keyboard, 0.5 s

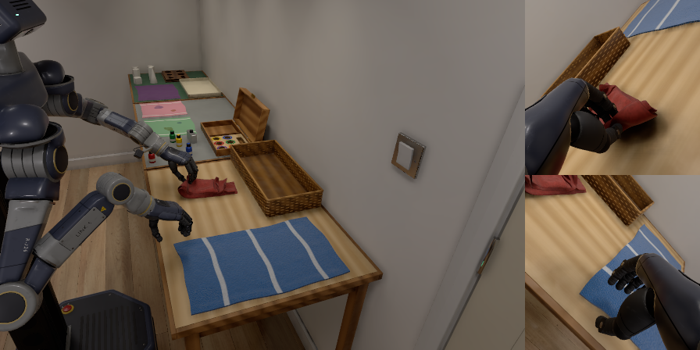R -236 650 773, 4 100 3, 81 -5 58, 50, tips 15 14 124, 21 79 125, 4 80 125, -12 80 121, -28 81 109. L -255 680 1111, 28 96 -4, -95 28 16, 4, tips 16 -40 122, 20 -59 125, 4 -60 125, -12 -56 122, -28 -58 109. Base. Camera 1507, 2 50 86, 100 -4 0

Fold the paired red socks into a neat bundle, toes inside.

L> a12 r3 s1 x4 thumb 0 -2 -1 index 1 2 0 middle 0 1 0 ring 0 1 0 little 0 1 0
